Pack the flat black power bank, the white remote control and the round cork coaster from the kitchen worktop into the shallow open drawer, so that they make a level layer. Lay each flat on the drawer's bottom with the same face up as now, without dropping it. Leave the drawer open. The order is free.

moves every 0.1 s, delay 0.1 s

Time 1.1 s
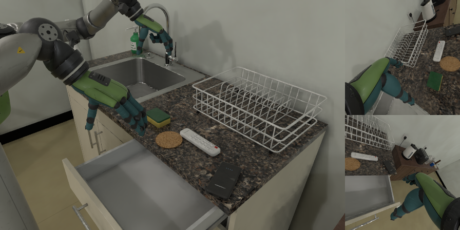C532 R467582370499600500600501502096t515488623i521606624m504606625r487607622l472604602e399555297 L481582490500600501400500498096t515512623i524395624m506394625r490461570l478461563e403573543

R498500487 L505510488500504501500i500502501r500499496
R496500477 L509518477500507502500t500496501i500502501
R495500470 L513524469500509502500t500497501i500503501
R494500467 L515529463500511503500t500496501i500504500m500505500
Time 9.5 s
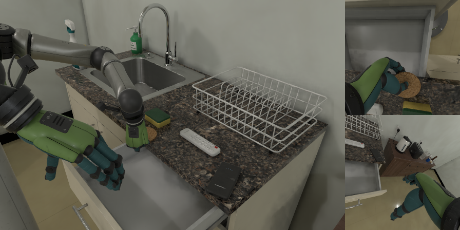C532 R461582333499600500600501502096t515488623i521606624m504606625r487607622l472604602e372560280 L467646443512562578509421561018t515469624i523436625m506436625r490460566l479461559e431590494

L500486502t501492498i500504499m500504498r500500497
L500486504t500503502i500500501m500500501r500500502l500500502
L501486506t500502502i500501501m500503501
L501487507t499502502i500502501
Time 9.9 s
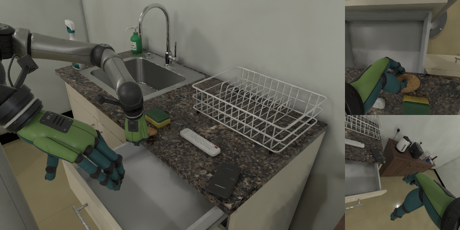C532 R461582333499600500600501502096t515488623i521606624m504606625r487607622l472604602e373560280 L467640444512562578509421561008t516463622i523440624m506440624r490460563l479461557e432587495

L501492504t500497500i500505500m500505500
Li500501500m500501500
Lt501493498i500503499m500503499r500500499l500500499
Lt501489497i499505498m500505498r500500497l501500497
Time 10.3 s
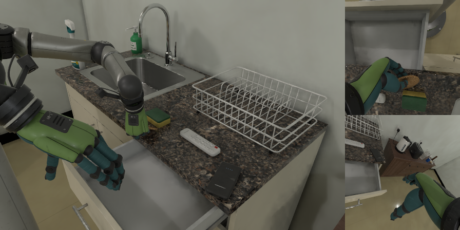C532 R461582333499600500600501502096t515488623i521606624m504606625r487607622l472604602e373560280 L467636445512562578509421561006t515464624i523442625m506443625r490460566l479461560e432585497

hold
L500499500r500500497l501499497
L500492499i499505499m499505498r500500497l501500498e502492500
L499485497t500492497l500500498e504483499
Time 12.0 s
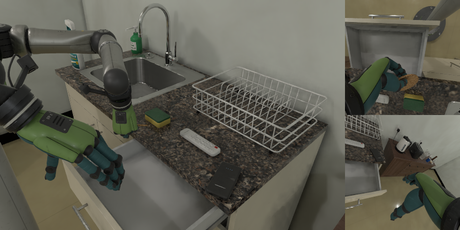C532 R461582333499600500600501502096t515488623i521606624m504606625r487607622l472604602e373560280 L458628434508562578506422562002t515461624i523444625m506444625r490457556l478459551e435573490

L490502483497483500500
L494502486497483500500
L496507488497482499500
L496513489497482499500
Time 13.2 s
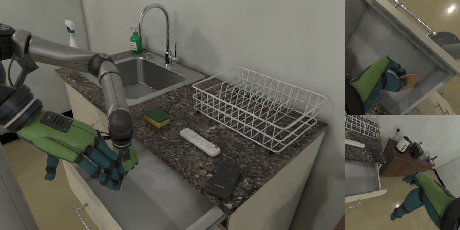C532 R461582333499600500600501502096t515488623i521606624m504606625r487607622l472604602e373560280 L449661420464570562465428561002t515461624i523444625m506444625r490457556l478459551e432594483

L502521497t500493498m500504499
L503515495t500495499i500503499m500503499
L503512495t500498500i500501500m500501500
L503512496t500500499i500499500m500500499
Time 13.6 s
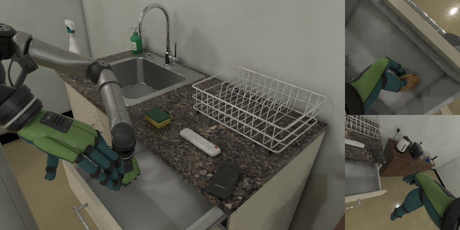C532 R461582333499600500600501502096t515488623i521606624m504606625r487607622l472604602e373560280 L450671419463571560463429560002t515461624i523444625m506444625r490457556l478459551e430599481

L502511496t500501500m500499500
L501509498t500499499i500501499m500501499
L501508500t500499500i500501500m500501500
L500508499t500502500i500498500m500498499
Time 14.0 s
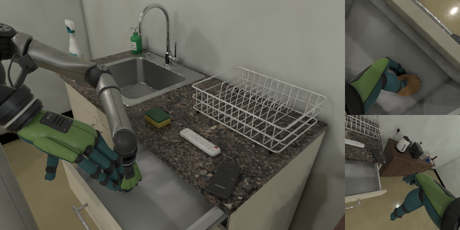C532 R461582333499600500600501502096t515488623i521606624m504606625r487607622l472604602e373560280 L451676417463570560463429560005t515463624i523442625m506443626r490457556l478459551e429601478

L501505497497500498500t500509500i500491500m500491499r500502502l500501501
L503502495494500496500t500505500i500496499m500496499r500502504l500500503
L505499494493500495500t500508500i500494500m500493500r500501504l500501503
L505499492492500495500t500503500i500498500r500501502l501501506
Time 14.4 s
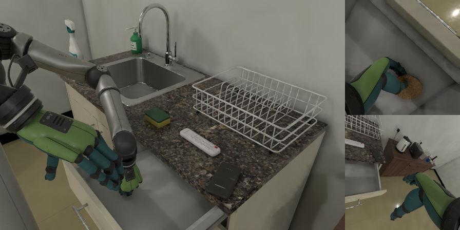C532 R461582333499600500600501502096t515488623i521606624m504606625r487607622l472604602e373560280 L452678416465574557461433563016t515468624i523436625m506438624r490458558l478459552e429603479

L505498492491500495500t500508500i500493500m500490500r500501505
L504498493492500495500t500507500i500493500m500491500r500501505
L503498496495500497500m500495500l500500502
Lr500500502
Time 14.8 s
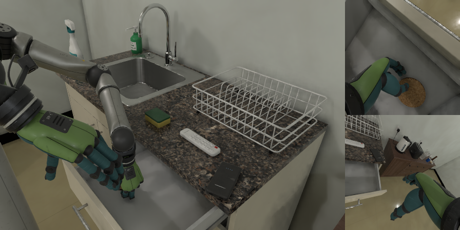C532 R461582333499600500600501502096t515488623i521606624m504606625r487607622l472604602e372560280 L454678412471583548457444571031t515475624i523431625m506429625r490460563l479460558e428603483

Lr500500502
Ll500501501
Lt500503500i500497500m500498500
L500498500
L500495500t500504500i500497500m500497500
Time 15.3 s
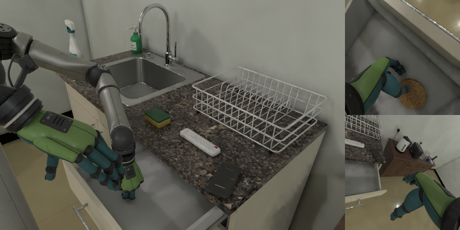C532 R461582333499600500600501502096t515488623i521606624m504606625r487607622l472604602e373560280 L455678412472584547456446572038t515479624i523427625m506426625r490460566l478461560e428603483

L500487500i500498500l501500500
L500479500500499500500t500503500i500497500m500497500
L500472501500496499500t500503500
L500466501499493498500i500497500m500497500
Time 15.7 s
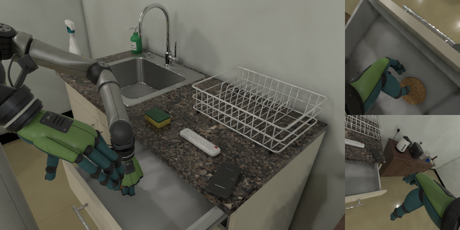C532 R461582333499600500600501502096t515488623i521606624m504606625r487607622l472604602e373560280 L454671412471584546455446571044t514483624i524423625m506423625r490460566l479461560e429601485

L500460501498486495500t501503500
L500456502497480493500i500498500m500498500
L501455502498477492500t500503500i500498500m500498500
L502455502498476492500i500497500m500498500e505479510
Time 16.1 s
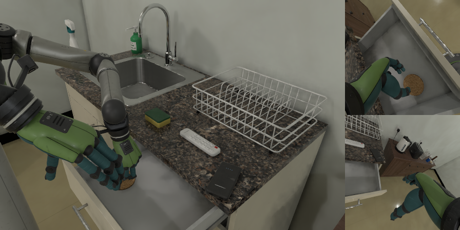C532 R461582333499600500600501502096t515488623i521606624m504606625r487607622l472604602e372560280 L455653412469588536435453560050t515486624i524421625m506420625r490460566l479461560e430595491

L505458503499475491500t500503500m500497500
L511462505499475492500i500498500
L521469509499474492500t500503500i500498500m500498500
L530478513499474492500i500498500m500498500
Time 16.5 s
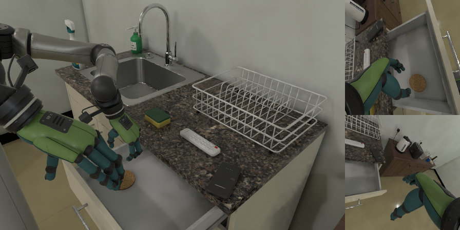C532 R461582333499600500600501502096t515488623i521606624m504606625r487607622l472604602e372560280 L458636413471593522412465532056t515489624i524418625m506418625r490460566l479461560e432587494

L539488516498474492500i500498500
L546496518498476492500t500502500i500498500m500498500
L549501520498477492500e501497499
L550503520498477492500t500502500i500498500m500498500e502497496
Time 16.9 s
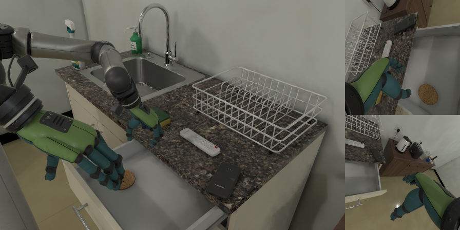C532 R461582333499600500600501502096t515488623i521606624m504606625r487607622l472604602e373560280 L477631420476597509403477496060t515491624i524416625m506416625r490460566l479461560e432584495

L550503520499478491500e502498492
L550503519499479491500t500502500i500498500m500498500e503499487
L550504519500478491500e504498482
L549504517501479492500t500502500i500498500m500498500
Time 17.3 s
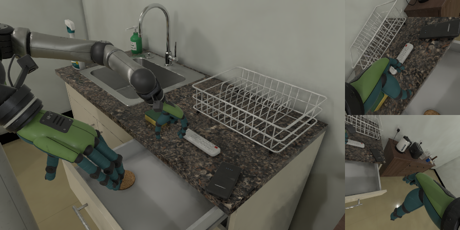C532 R461582333499600500600501502096t515488623i521606624m504606625r487607622l472604602e373560280 L499633429487599500407488464064t515493624i524414625m506414625r490460566l479461560e433583492

L547504516501480492500
L541503515501482492500
L531502512502486494500
L521502507502491496500
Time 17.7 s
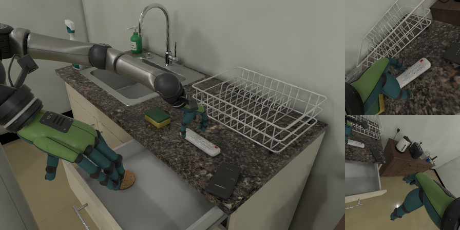C532 R461582333499600500600501502096t515488623i521606624m504606625r487607622l472604602e373560280 L518634436498600499421498439067t515494624i524412625m506412625r490460566l479461560e435582480

L511501503501496497500
hold
hold
R500500500
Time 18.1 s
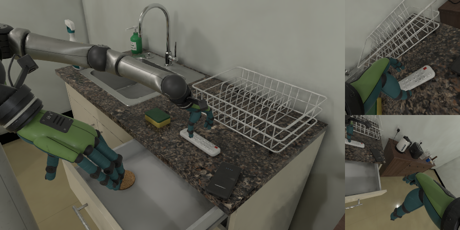C532 R461582333499600500600501502096t515488623i521606624m504606625r487607622l472604602e373560280 L523634437501600500425501434067t515494624i524412625m506412625r490460566l479461560e436582474

hold
hold
L502509501
L503518501
L502521501
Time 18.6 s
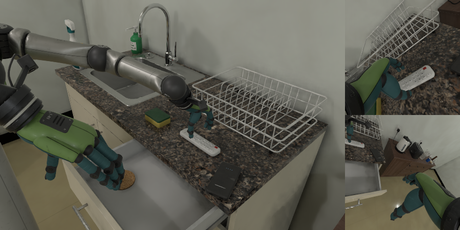C532 R461582333499600500600501502096t515488623i521606624m504606625r487607622l472604602e373560280 L523636437501600500425501434067t515494624i524412625m506412625r490460566l479461560e436582474

L501519501
L501517500
L500515500
L500509500
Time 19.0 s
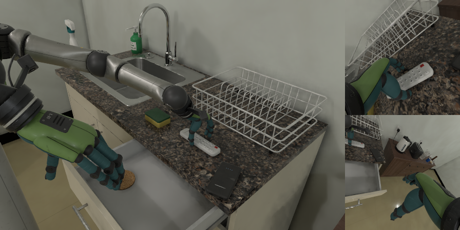C532 R461582333499600500600501502096t515488623i521606624m504606625r487607622l472604602e373560280 L524644438501600500425501434067t515494624i524412625m506412625r490460566l479461560e435586471

hold
L500503500m500499501
Lt501500501i500499500
Lt501498501i500502500m500502501
L499502500t501493500i500503500r500500499
L499501500t501486500i500506500m500505500r500500497l500500498
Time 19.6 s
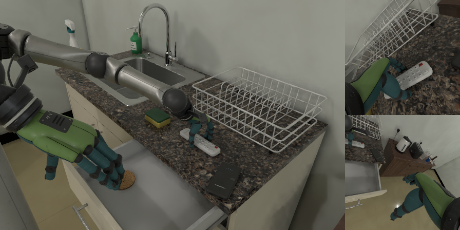C532 R460582333500600500600500502096t515488623i521606624m504606625r487607622l472604602e373560280 L524645438501600500425501434067t515494624i524412625m506413625r490460566l479461560e434587471

L499501500t501479498i499508500m500509499
Lt501478497i499511499m500512498r500500497l501500497
L500500501t501480496i499512499m500512498r500500497l501499497
L500498501t501484496i500512498m500512498r500500497
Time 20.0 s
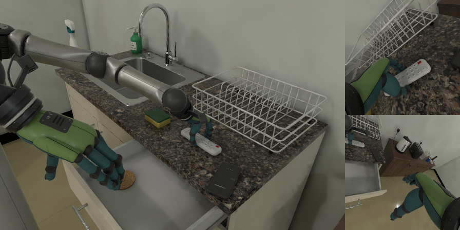C532 R461582333499600500600501502096t515488623i521606624m504606625r487607622l472604602e373560280 L523645437501600500424501434043t516478624i523420625m506420624r490460563l479461557e434587471

L500494500r500500497l500500498
L500489499t501482496i500512499r500500497l500500498
L500484499i499510499l500500498e503489503
L500481500r500499497l500499498
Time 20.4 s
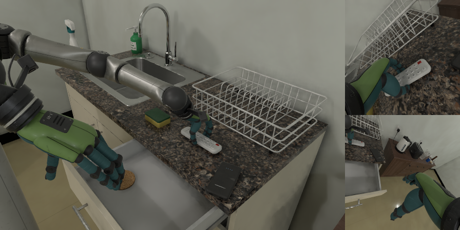C532 R461582333499600500600501502096t515488623i521606624m504606625r487607622l472604602e373560280 L523643438501600500425501434041t516479624i524423625m507423624r490460560l479461554e435586472

L500482501
L500488500
L500493500r499499499l500499499
hold
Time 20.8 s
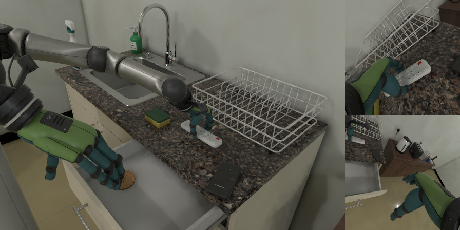C532 R461582333499600500600501502096t515488623i521606624m504606625r487607622l472604602e373560280 L523636438501600500425501434041t516479624i523423625m507423624r490459557l479460552e436582473

hold
Lr500498499l500499499
L499500499500501500500
L494500495500506500500
L488499491500511500500
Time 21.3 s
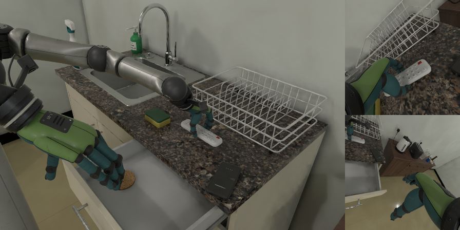C532 R461582333499600500600501502096t515488623i521606624m504606625r487607622l472604602e373560280 L523636437501600500424501435041t516479624i523423625m507423624r490457556l478458551e436582474

L480499486500517500500
L473499482500523500500
L469500479500526500500
L468499478500527500500e495501528
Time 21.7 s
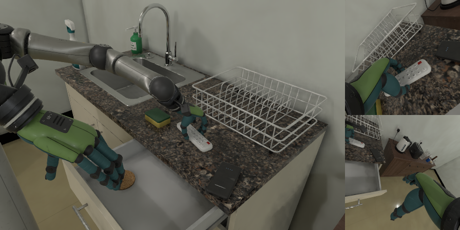C532 R461582333499600500600501502096t515488623i521606624m504606625r487607622l472604602e373560280 L515635432501600500411501455041t516479624i523423625m507423624r490457556l478458551e434584485

L468499477500528500500e495499524
L467499477500528501500e495500521
L467499477500528501500e495501518
L468499477499528500500e495501516
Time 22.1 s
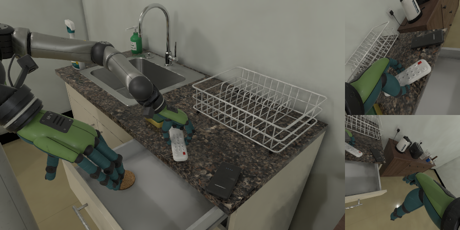C532 R461582333499600500600501502096t515488623i521606624m504606625r487607622l472604602e373560280 L501635422501600501400501495041t516479624i523423625m507423624r490457556l478458551e432585495

L467499477499529500500e496501513
L467499477500529501500e497500510
L468501477500528501500e498500506
L468504477500527500500e498502504
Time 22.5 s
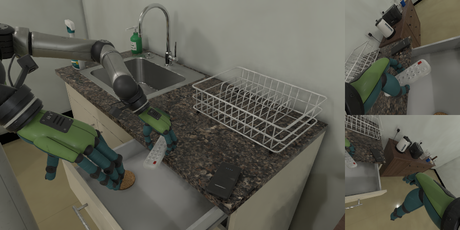C532 R461582333499600500600501502096t515488623i521606624m504606625r487607622l472604602e373560280 L486635412501600500407501538041t516479624i523423625m507423624r490457556l478458551e431585501

L469515479500526500500e498507501
L472528480499524500500e497513498
L482541487499516501500e496520496
L493549494500507501500e494524495
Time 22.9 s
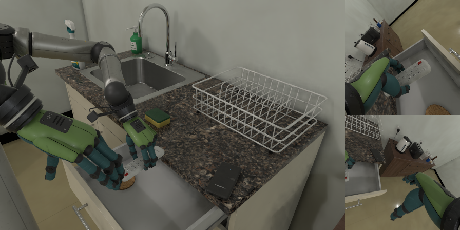C532 R461582333499600500600501502096t515488623i521606624m504606625r487607622l472604602e373560280 L473642402501600500429501571041t516479624i523423625m507423624r490457556l478458551e430588501

L498554498e493526493
L500553500e492526493
L500548501e492524493
L500542500e493520493
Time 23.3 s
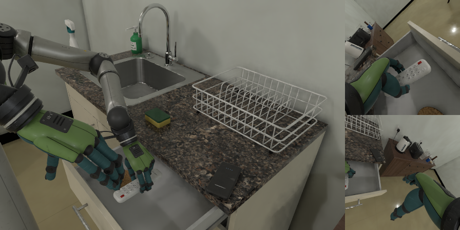C532 R461582333499600500600501502096t515488623i521606624m504606625r487607622l472604602e373560280 L471664401500600500434500575041t516479624i523423625m507423624r490457556l478458551e427599498

L501530500e495515494
L500521500e496511496
L500515500e497507497
L500513500t502485497i500507499m499507499e498506498
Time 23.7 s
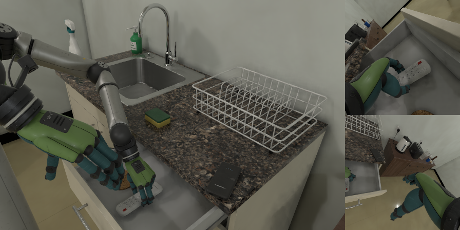C532 R461582333499600500600501502096t515488623i521606624m504606625r487607622l472604602e373560280 L471678401500600500434500575041t516479624i523423625m507423624r490457556l478458551e425606495

Lt500495499i500502500m500502500e499503499
Lt500501500i500499500m500499500
Li500499500m500499500
L500502501t500502500i500498500m500498500
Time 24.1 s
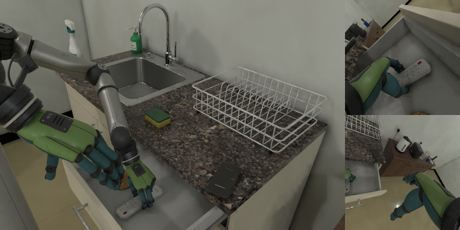C532 R461582333499600500600501502096t515488623i521606624m504606625r487607622l472604602e373560280 L471681401500600500434500575043t516479624i524422625m506422625r490457556l478458551e424607494

Lt500503500i500498500m500498500
Li500498500
Lt500504501
hold
Lt500504501
Lt500505500i500501500m500501500
Lm500502500
hold
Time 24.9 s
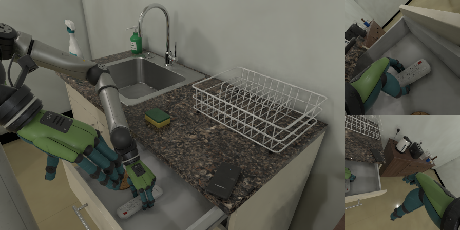C532 R461582333499600500600501502096t515488623i521606624m504606625r487607622l472604602e373560280 L471681401500600500434500575047t516481624i524419625m506420625r490457556l478458551e424607494

Lt499507500i500499500m500499500
L499500501t499511500i500498500m500497500r500500503l500501501
L499498501m500498500r500500504l501502505
L500496500t500511500i500495500m500495500r500501504l500502504
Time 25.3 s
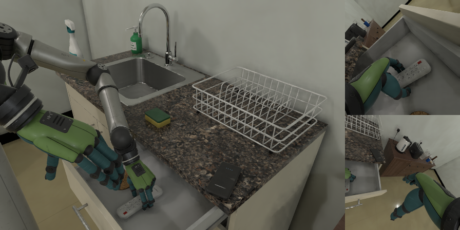C532 R461582333499600500600501502096t515488623i521606624m504606625r487607622l472604602e373560280 L470681401500600500434500575056t515490624i524418625m506419625r490457557l478459551e424607494

L501494500t500501500i500497500m500497500r500503506l501502504
L500493500t500501501i500495500m500494501r500503504l500501504
L500491500m500496500r500500502l501501504
L500485500t500502500i500495500m500495500r500500502l500500503
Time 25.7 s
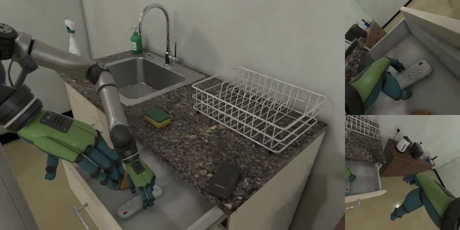C532 R461582333499600500600501502096t515488623i521606624m504606625r487607622l472604602e373560280 L470679401500600500434500575066t515494624i524414625m506414625r490460563l478461557e424606495

L500478500i500497500r500500502
L500469500499499499500t500503500i500497500m500497500
L500461500498497499500i500498500m500498500r500500501e505483510
L499454501498496499500t500502500i500498500m500498500r500500501e505480511
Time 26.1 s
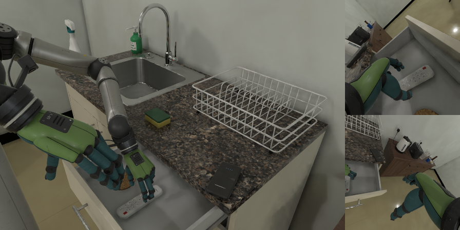C532 R461582333499600500600501502096t515488623i521606624m504606625r487607622l472604602e373560280 L471667401501600499433502574072t515497624i524410625m507409625r490460565l478461559e426602498

L500450501497496499500t500502500i500498500m500498500e505480510
L502448500497495499500e505480509
L506449500497494499500t500502500i500498500m500498500e505479506
L518456500496494498500
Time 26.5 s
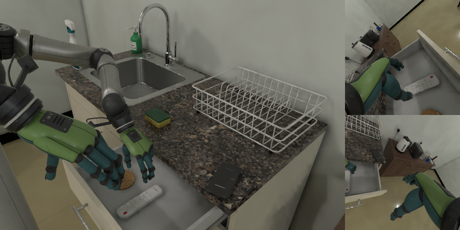C532 R461582333499600500600501502096t515488623i521606624m504606625r487607622l472604602e373560280 L471645401504600494428506569077t515499624i524407626m507407625r490460566l478461559e428594502

L532464501496493498500t500501500i500498500m500498500
L543481501496492498500t500501500i500499500
L550496500495492498500t500501500i500499500
L552505500495493498500e505502481
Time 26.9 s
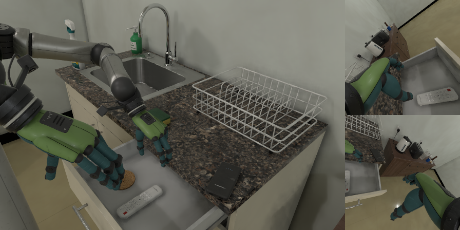C532 R461582333499600500600501502096t515488623i521606624m504606625r487607622l472604602e373560280 L487633401507599489421513560080t515501624i524406626m507405625r490460566l478461559e430588501

L551508500496494497500t500501500i500499500m500499500e506501478
L549508500497494497500
L543508500497494498500
L532507500497496498500
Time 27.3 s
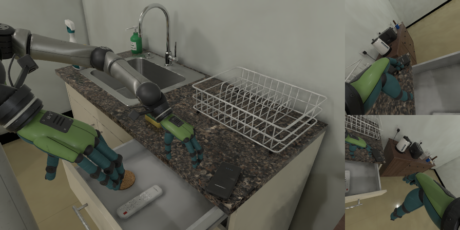C532 R461582333499600500600501502096t515488623i521606624m504606625r487607622l472604602e373560280 L508636401511598484416518551082t515502624i524405626m507405625r490460566l478461559e432589491

L522505500498497498500
L511502500
L504501500
hold
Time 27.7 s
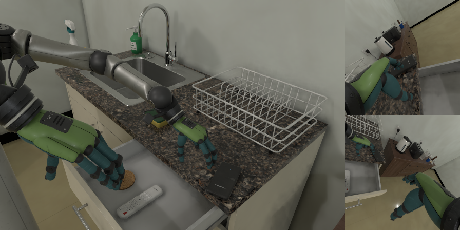C532 R461582333499600500600501502096t515488623i521606624m504606625r487607622l472604602e373560280 L516637400513597482414520548082t515502624i524405626m507405625r490460566l478461559e433590485

hold
Lt501500500i500499500
Lt517490502i500491498m500496500r500500501
Lt544467496i501476491m499483499r499500517l501501506
Lt556440479i502465482m499460491r496474548l497492530
